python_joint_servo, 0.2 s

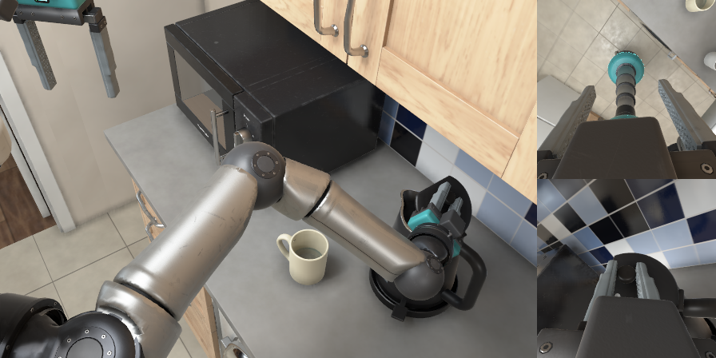R joints 100 15 117 91 -19 -79 -81, 484 -580 1189, 93 -28 -23, -36 -72 -59, 23. L joints 149 2 -113 60 150 -106 55, 337 -36 1454, 0 0 -100, 0 -100 0, 80. Torso joints 397. Camera -172 -398 1861, 68 14 -72, 20 -98 -1
right.servo_j([1.738, 0.266, 2.048, 1.596, -0.338, -1.383, -1.407])
right.gripper.move(0.023)
left.servo_j([2.598, 0.027, -1.965, 1.041, 2.611, -1.854, 0.953])
left.gripper.move(0.080)
torso.move(0.397)

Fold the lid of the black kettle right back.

right.servo_j([1.770, 0.337, 2.108, 1.576, -0.328, -1.438, -1.375])
right.gripper.move(0.021)
left.servo_j([2.598, 0.026, -1.965, 1.038, 2.611, -1.857, 0.952])
